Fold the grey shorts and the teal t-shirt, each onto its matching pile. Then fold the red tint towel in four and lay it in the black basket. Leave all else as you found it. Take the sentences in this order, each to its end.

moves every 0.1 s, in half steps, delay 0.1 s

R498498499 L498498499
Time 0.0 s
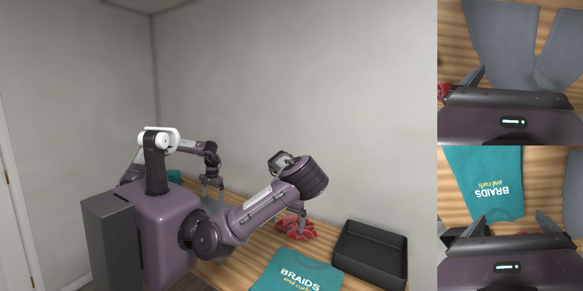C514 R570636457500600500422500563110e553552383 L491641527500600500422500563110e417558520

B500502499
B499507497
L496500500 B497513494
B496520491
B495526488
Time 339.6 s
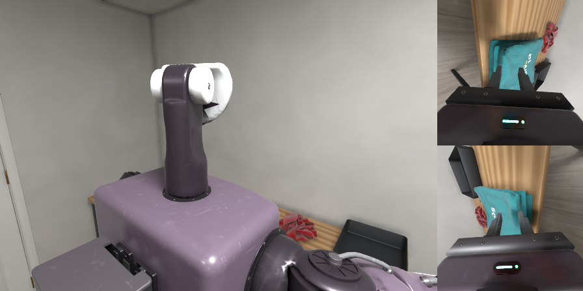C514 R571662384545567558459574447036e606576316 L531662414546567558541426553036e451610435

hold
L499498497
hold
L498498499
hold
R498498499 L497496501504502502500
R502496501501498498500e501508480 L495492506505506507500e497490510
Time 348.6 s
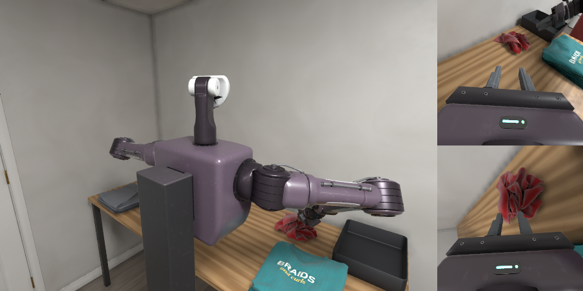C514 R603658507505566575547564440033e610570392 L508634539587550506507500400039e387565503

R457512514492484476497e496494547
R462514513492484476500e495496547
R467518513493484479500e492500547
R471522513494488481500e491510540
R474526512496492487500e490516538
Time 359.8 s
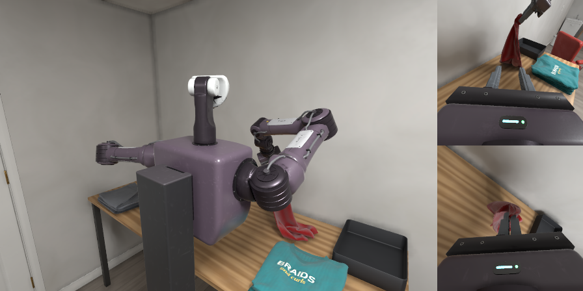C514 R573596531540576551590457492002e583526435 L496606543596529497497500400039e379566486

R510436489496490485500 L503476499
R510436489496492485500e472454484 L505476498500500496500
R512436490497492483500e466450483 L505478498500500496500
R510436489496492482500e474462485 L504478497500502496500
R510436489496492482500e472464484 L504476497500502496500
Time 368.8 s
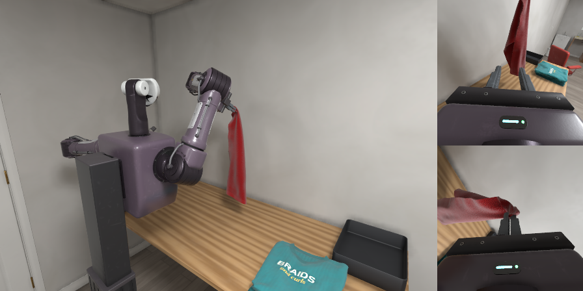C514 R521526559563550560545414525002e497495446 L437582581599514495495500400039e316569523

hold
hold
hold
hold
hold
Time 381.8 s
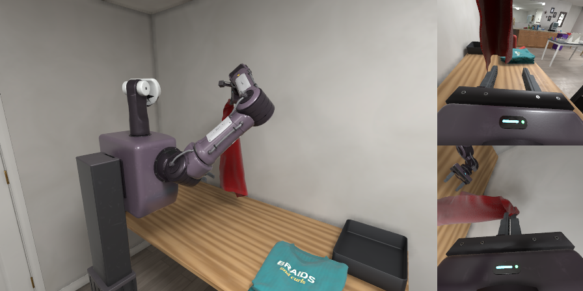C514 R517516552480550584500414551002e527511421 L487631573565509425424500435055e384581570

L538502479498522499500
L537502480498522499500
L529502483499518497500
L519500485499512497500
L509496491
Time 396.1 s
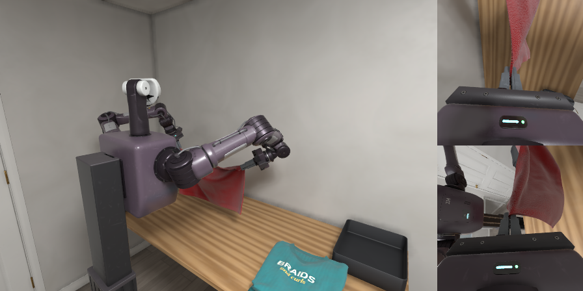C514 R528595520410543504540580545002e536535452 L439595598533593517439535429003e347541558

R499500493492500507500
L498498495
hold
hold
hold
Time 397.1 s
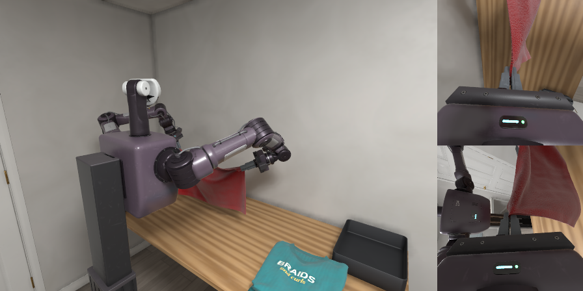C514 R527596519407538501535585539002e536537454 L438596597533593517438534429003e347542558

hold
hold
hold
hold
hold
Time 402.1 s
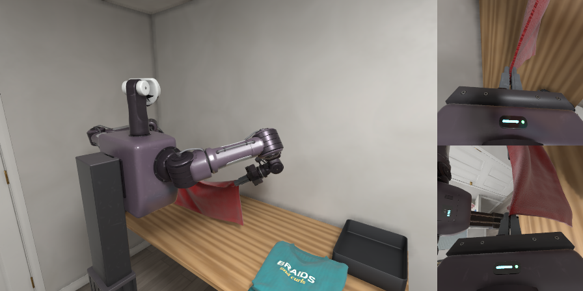C514 R520615515412547506544575549002e542545443 L427615596531588536449547428003e335559552

R521528521505500489500 L521526521496500504500
R521528521505500489500 L522526522496500504500
R521526524505500489500 L522526522496500504500
R524526523504500491500 L522526522496500504500
R522528522504500491500 L522526522496498504500
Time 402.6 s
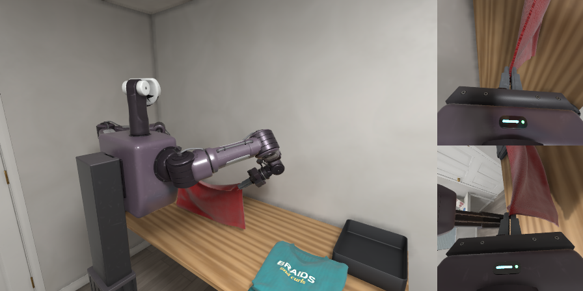C514 R526623522417555508550569553002e540547451 L433623603527591532447542426003e344554559

R521528521505500489500 L522526522494498504500
R521528520506500487500 L521526521494500504500
R521528520510500489500 L520526519496500504500
R520528519509500491500 L520528519
R520528519509500491500 L520528519498500504500
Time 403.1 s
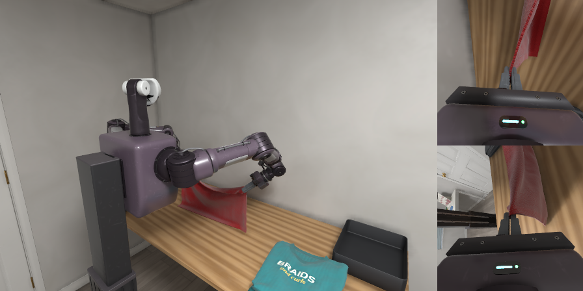C514 R532631529422562510556561556002e538552458 L440631610523593527446535424003e355551565

R520530519511500492500 L519526521496500503500
R519528521511498492500 L520526519496500503500
R519528521512498490500 L520528519496500503500
R519528521512500490500 L519528521496500504500
R520528519509500491500 L520528519
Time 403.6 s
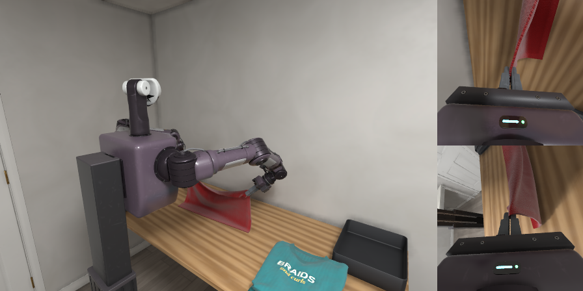C514 R537639535426566515559552562002e536558463 L445639616521595524445532423003e366552569

R520530519509500491500 L520526519498500504500
R518530518511500492500 L519526521496500503500
R518526518511498492500 L520526519496500503500
R515520514508500493500 L515522514498500504500
R509514509505500494500 L509514509
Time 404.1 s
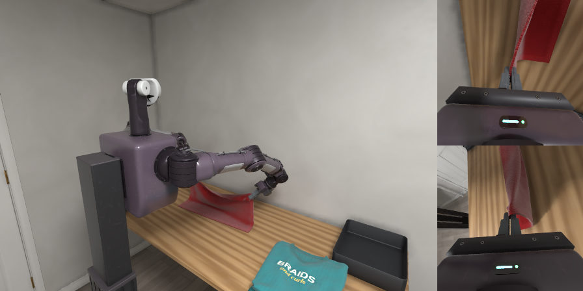C514 R544648542432570521562541567002e532567468 L451648623518596520444527422003e378554572

R504506500504500496500 L504506502499500502500
hold
hold
hold
hold
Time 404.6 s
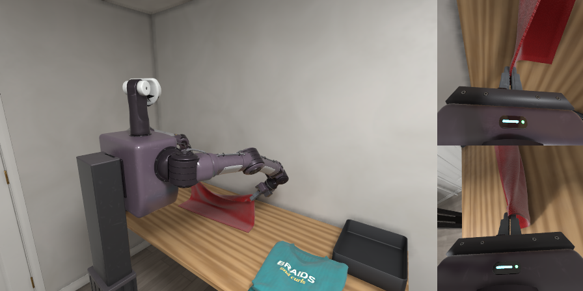C514 R545650544434572523563537568002e531569469 L452650624517597520443526422003e382555572

hold
hold
hold
hold
hold
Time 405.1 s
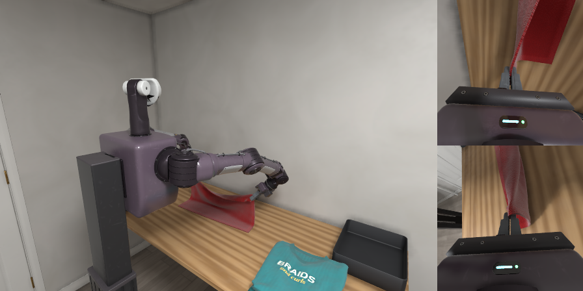C514 R545650544434572523563537568002e531569469 L452650625517597520443526422003e382555572

hold
hold
hold
hold
hold
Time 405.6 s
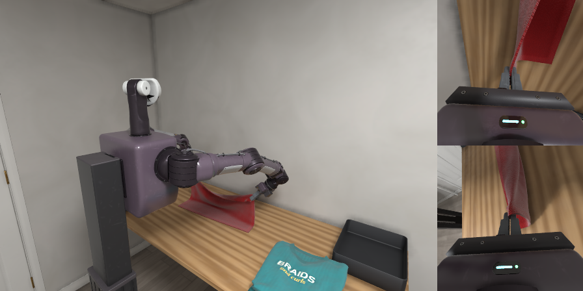C514 R545650544434572523563537568002e531569469 L452650625517597520443526422003e382555572

hold
hold
hold
hold
hold
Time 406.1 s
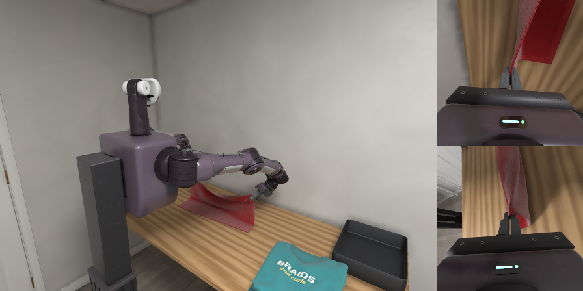C514 R545650544434572523563537568002e531569469 L452650625517597520443526422003e382555572

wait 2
R497498492500498500500 L494498490
R495500488497498501500 L489498486500498500500
R495500484497498501500 L484500479503498499500
R494500481497496501500 L480500472504498500500e477498497
R495500479496496503500 L477500470504498500500e475498496
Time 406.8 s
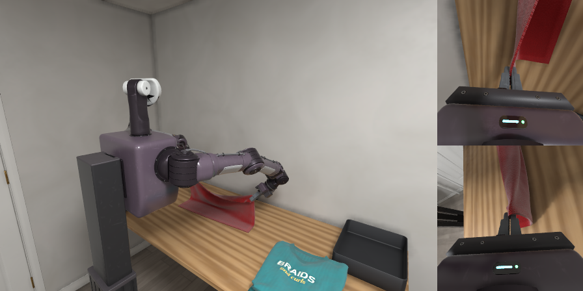C514 R545651542433571520562539568002e531570469 L450651621517596521444527422003e378555572

R493500479496496503500 L479500471503498499500e479498496
R494502481497496501500 L483502476503498499500e486500497
R497500487498496499500 L488500483
R497498492 L492500489
R496498494500500500500
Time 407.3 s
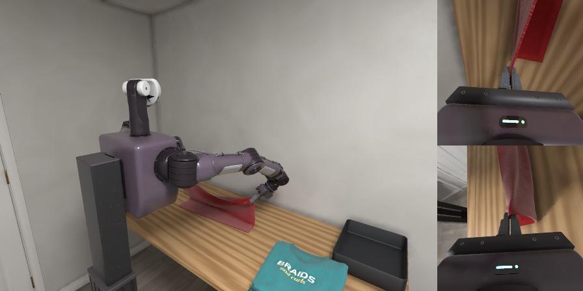C514 R544651539432571515559542569002e531570469 L446651616517595524446530422003e371554571

L499498497500498500500
hold
hold
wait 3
R496496494
hold
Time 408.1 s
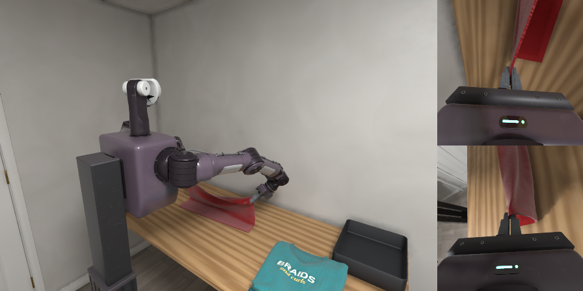C514 R544651539431571515559542569002e531569469 L445651616517595525446530421003e370554571

hold
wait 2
R497502496 L499504497
R497516496e489536513 L499516497e508518502
R498532495e490550511 L500530496e508536502
R498544495e492558507 L502542496e508546502
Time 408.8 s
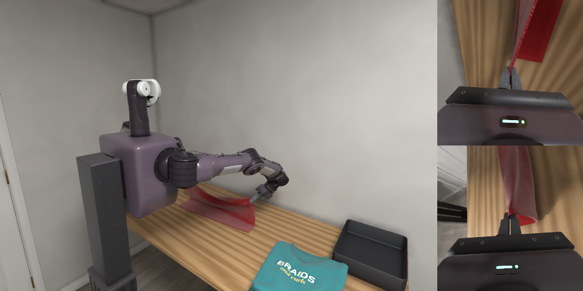C514 R544653539432571515559542569002e531571470 L445653616517595525446530421003e370556571

R498550495e489564508 L501550498e512546504
R496548494e492562507 L499550497e510546503
R497540496e493556505 L499542497e508544502
R498538495e496554504 L499538497e506544501
R498540495e496554504 L499540497e508546502
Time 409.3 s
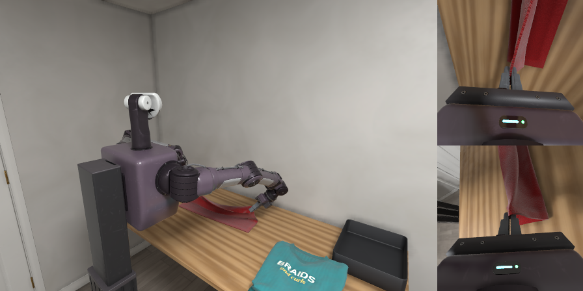C514 R544667539431571515559542569002e530585470 L446667616517595525446530421003e371569571

R497540496e494556504 L499542497e508546502
R498540495e496554504 L499538497e508544502
R498532495e498544504 L499530497e506540501
R498516495e498530504 L500516496e507526504
Re496516504
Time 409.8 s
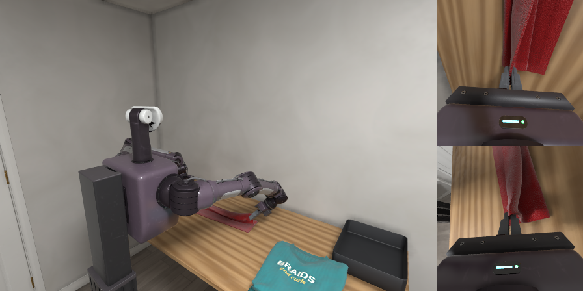C514 R544678539431571515559542569002e531596470 L445678616517595525446530421003e370581571

hold
hold
hold
hold
hold
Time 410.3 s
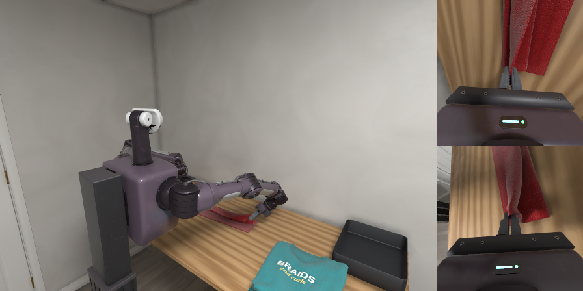C514 R544679539431571515559542569002e531597470 L445679615517595525446530421003e370582571

R496500494498500499500 L496500494503500499500
R494502490496500500500 L494502490504500497500
R490504488493500501500 L489506486507500495500
R491508487491502500500 L487508482510500494500
R491508487489502499500 L487510480510500494500
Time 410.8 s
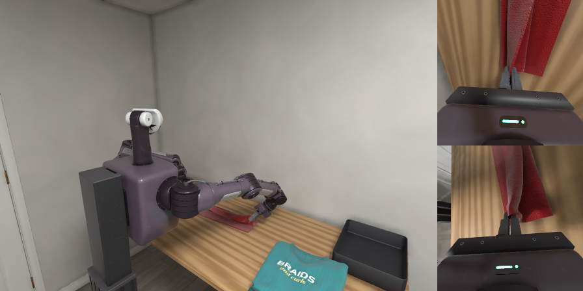C514 R543680538431572512559545567002e530597470 L444680613520594529447535423003e367583570

R490508484489500499500 L489508481508500493500
R490510484489500499500 L489508481510500494500
R489508486489502499500 L487508480510500494500
R492508485489502499500 L487510480510500494500
R492508485491502500500 L487508480510500494500
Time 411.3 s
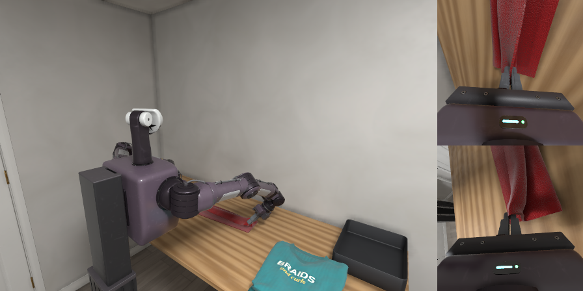C514 R541682535432573506560551561002e529598472 L441683609525590536449543426003e358585567

R490506488493502501500 L490504484508500493500
R491502491494502499500 L492502489505500494500e482516496
R495500493 L496500494504500497500e494510499
L500498496e504502504
Le507500504
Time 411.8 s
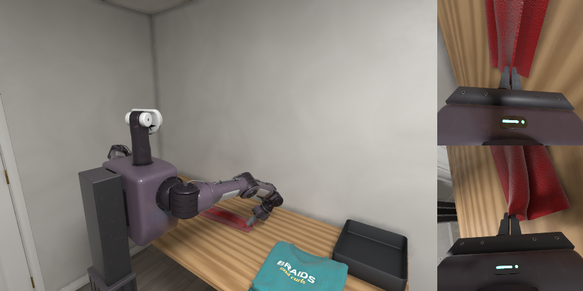C514 R540684533433574502562554557002e528598473 L439684606529587541451550429003e352588564

hold
hold
hold
hold
R501492498 L502490501499500502500
R504482500502500501500 L504482504498500504500
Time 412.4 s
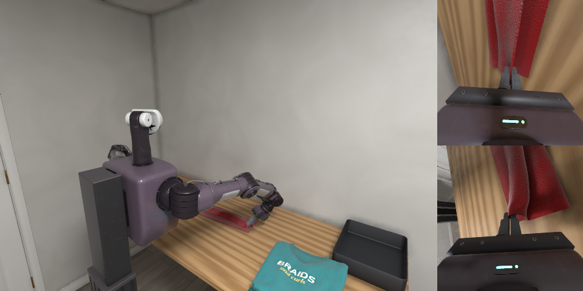C514 R540684533433574502562554557002e528598473 L439684606529587541451550429003e352588564

R504472500506500501500 L509470509496500503500
R505466503509500500500 L510462512496500504500
R504462504507500499500 L510458512496500504500
R504462504507500499500 L510458512494500504500
R504462504509500500500 L510458512493500505500
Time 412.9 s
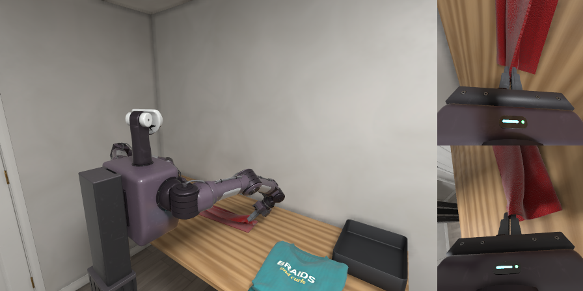C514 R542677535433574506561551560002e530592471 L441676609526589537449545427003e355586566

R507462504509500500500 L510460512495500506500
R506462505507500499500 L512462513496500504500
R506464505507500499500 L512462513494500504500
R508466506509500500500 L509462513493498505500
R508468506509500500500 L510466512493500505500
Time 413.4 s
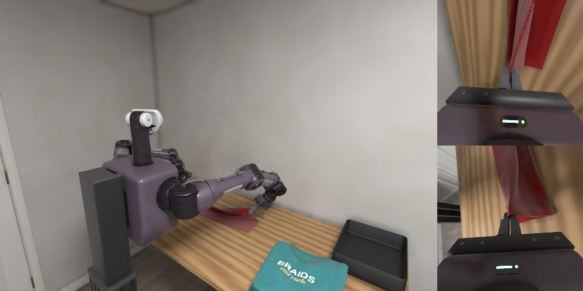C514 R543668537433574511562546564002e532586468 L444667613522592532447539425003e360582568

R507468508510500498500 L513468513495500506500
R507470508511498496500 L513470515495500506500
R511470510511498496500 L513470515493500505500
R510470512512498495500 L513468515493500505500
R511470514512498495500 L513470515493500505500
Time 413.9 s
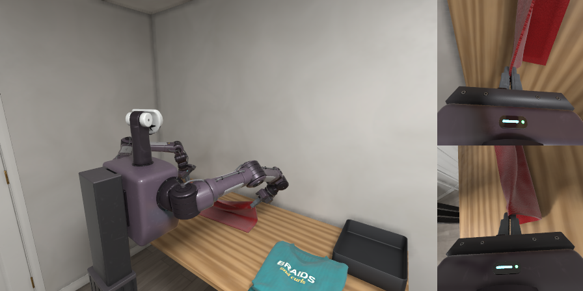C514 R546659541434573518562539569002e533582466 L447658618517595526446531422003e369577569

R511472514512500495500 L513472515493500505500
R511476514512500495500 L513476518493500505500
R512480513512498495500 L513482518493500505500
R511488514512498495500 L513490515494500504500e553488502
R511496514510500494500 L511496514496500504500e554488500
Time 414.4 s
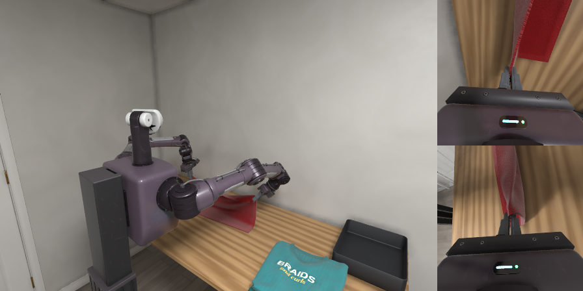C514 R550652546438574525562528573002e534579465 L451651623513597519444523420003e380574571

R511504514510500494500 L510502516496500504500e556492499
R511508514511498492500 L511508514496500504500e559498498
R513514515511498492500 L513512515496500504500
R513518515509500491500 L513516513496500504500
R513522515508500493500e484542528 L511520514496500504500
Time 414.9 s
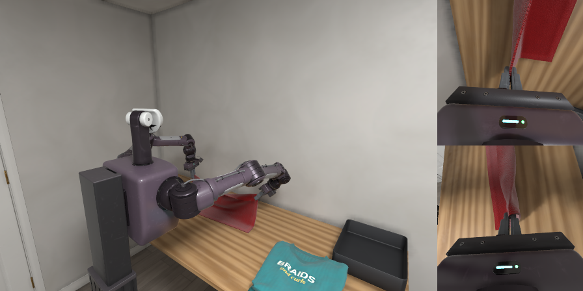C514 R553654551442575531563517576002e533582467 L455652629509599514444516419003e392572570

R510522516510500494500e479548532 L511522514494500504500
R510524516511500492500e480546526 L511522514494500504500
R511522514509498491500e480544521 L510520512496500504500
R507516508507498495500e486540520 L505516507
R503508504506500496500 L504508502499500502500
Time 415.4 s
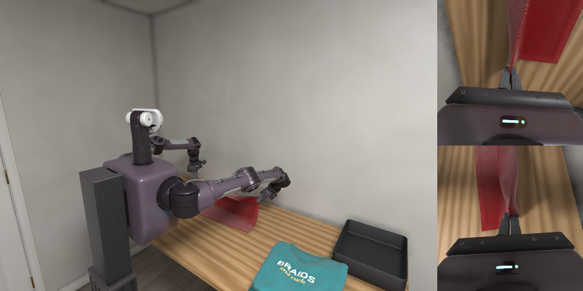C514 R557661557447577536563507577002e529591472 L458659634505600508443510418003e409578569

R499502497 L499502497
hold
R495496493501500498500
R494496495 L495500493
hold
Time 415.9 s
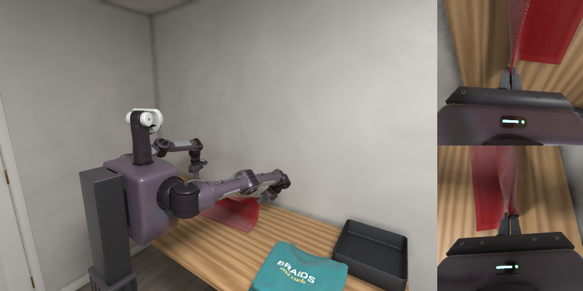C514 R558662558448577538563504578002e529594473 L459660635505600508443509418003e414580567

hold
hold
L494498490497500501500
R493498492 L490498488
L493498487
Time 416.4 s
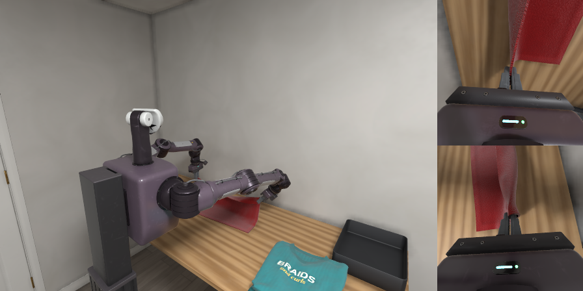C514 R558662559448577538563504578002e529594473 L459660635504600507443509418003e415580567

hold
hold
hold
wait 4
R492496489499500502500 L489500486501498498500
R490496484496502503500 L486500479504498497500
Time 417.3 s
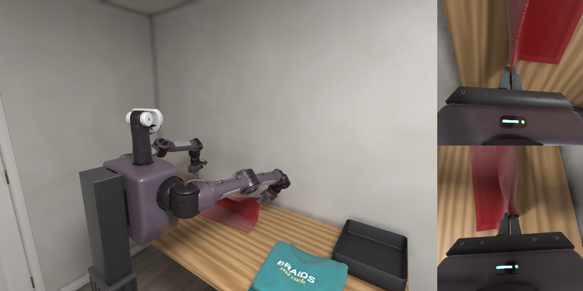C514 R558662558448577538563504578002e529593472 L459660635504600507443508418003e414580567

R484496479493502505500 L481496475504500496500
R481498475492502507500 L479494470504500496500
R481500475492500507500 L479494470506500496500
R482498473492500507500 L481496470506500496500
R480500472489502508500 L481498470507500495500
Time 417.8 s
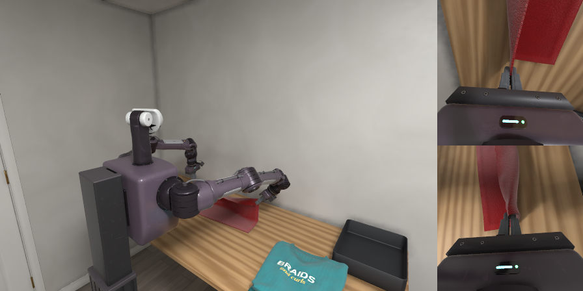C514 R555662554444576534563512576002e531590470 L455660629508599512444514419003e394576571

R481502470487502509500 L479500470508500493500
R478504469485502508500 L480504468508500493500
R478506469485502508500 L479508470508500493500
R479510467483502507500 L481510470510500494500
R479510467483502507500 L481514470510500494500
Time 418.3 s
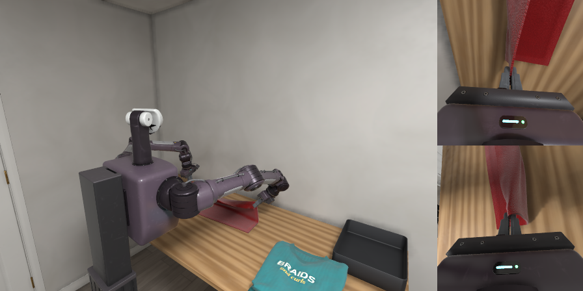C514 R550664547439575525563527573002e532587468 L449661621514597520445524420003e377577571

R479510470485502508500 L481514470511500492500
R480514472486502506500 L480516472509500491500
R482518473487502504500 L482518473508500493500
R484518474487502503500 L484520474510500494500
R486522475487502503500 L484524474510500494500
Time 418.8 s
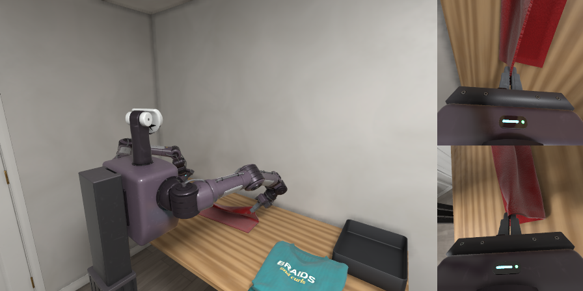C514 R546667541436575516563539567002e532587468 L445665614519594527447534422003e363580568

R485522477487502503500 L485524477510500494500
R486522479489502504500 L486524479510500494500e478506491
R488522483489502504500 L489524481508500493500e483508494
R490520484492502503500 L490522484508500493500
R489520486495502502500 L491524487507500495500
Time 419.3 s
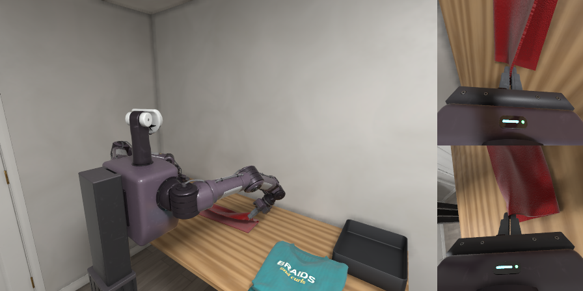C514 R542674535434575508563549560002e532589469 L441673608525590536449544426003e355584565

R491520487496502500500 L493524487507500495500
R493518487495502502500 L493522487509500496500
R493518487495502502500 L492522489509500496500
R493518487495500502500 L495522488507500495500
R494514490496500500500 L496518491505500494500
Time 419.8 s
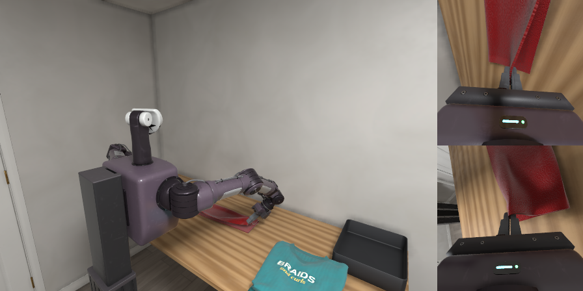C514 R540680533433574506563553557002e531592469 L439679605529586542451551429003e351587563

R496510491 L496512494504500496500
L496504494
hold
R500500496
L501498498
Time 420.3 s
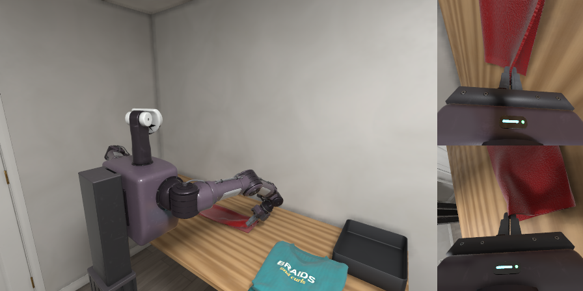C514 R539683531433574504563554556002e531594470 L437683604531584545453555431003e349589562

R497498496
hold
L503496499
L504496502
L504498502
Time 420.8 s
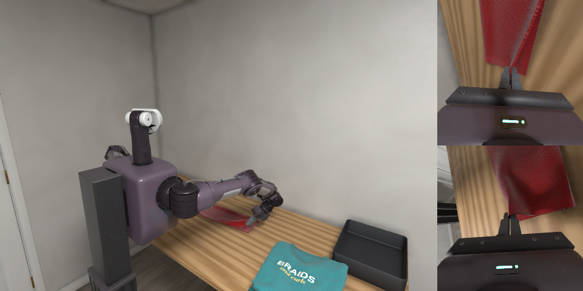C514 R539683531433574504563554556002e531594470 L438683604531584545453555431003e349589563

L503498499
R500498496499500502500
hold
R497498496
hold
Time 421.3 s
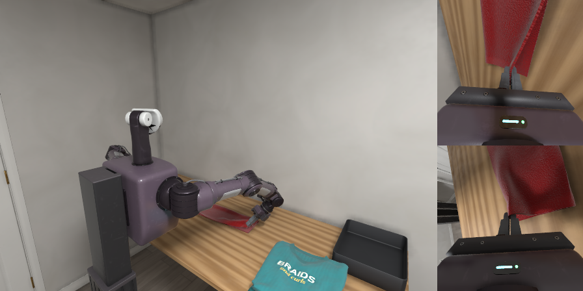C514 R539683531433574503563554556002e531594470 L438683605531584545453555431003e350589563

R500492500503500499500 L502492501
R504486504505500498500 L505484507499500502500
R509476509508500497500 L510472512496500504500
R512468513513498497500e499494502 L512464513492500507500
R514464516515498496500 L513460515492500507500
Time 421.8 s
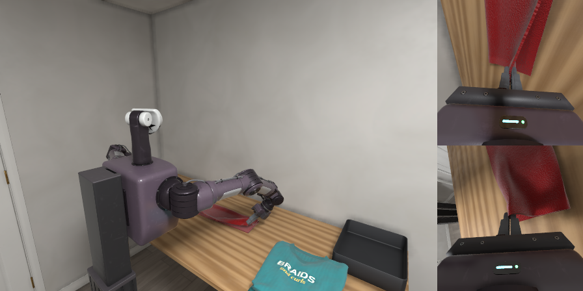C514 R540681533434575505563552558002e531592469 L439681606530585544452553430003e351588564

R513464518515498496500 L512460517492500507500
R512466517513498496500 L514460516492500507500
R513466515513498496500 L514462516492500507500
R513470515515498496500 L515466519490500506500
R513474518515496496500 L515472519490500506500e545478513
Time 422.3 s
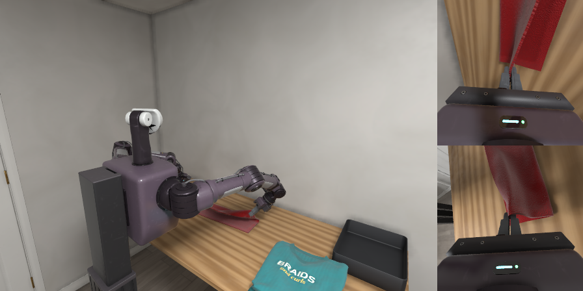C514 R544672538436576514563542565002e533588468 L443671611525590537449544426003e358583567

R515480519516496495500 L516476521491500509500
R514484521514498494500 L517478524491500509500
R516484521514500494500 L519480525489500508500
R516484521515498492500 L519482525489500508500
R517488520515498492500 L519484525489500508500
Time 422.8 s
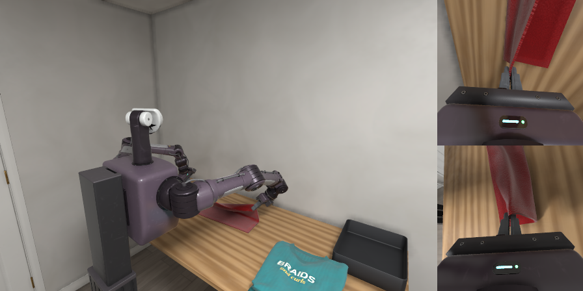C514 R549666545439576524563528572002e533587467 L448664619518595527446532422003e370578570

R516490521514498494500 L521486526490500506500
R514494521514498494500 L519492525492500507500
R513498518515500492500 L518496522492500507500
R513504515514500489500 L516498521492500507500
R513512513514498489500 L515500519492500507500
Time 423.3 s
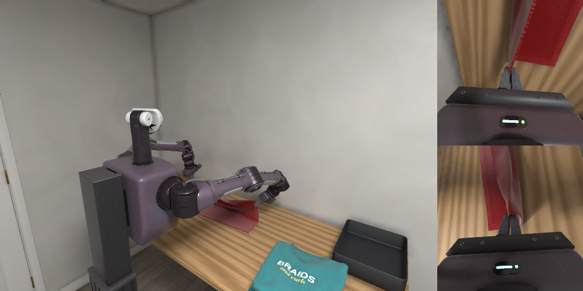C514 R554664552444576533564514576002e532589468 L454661627512598518444521420003e386576572

R511520514514498489500 L515504519493500505500
R509524513514498489500 L515504519493500505500
R508520511512500490500 L513504515493500505500
R506514505508500493500 L509500509
R502506501504500496500 L502498501499500502500
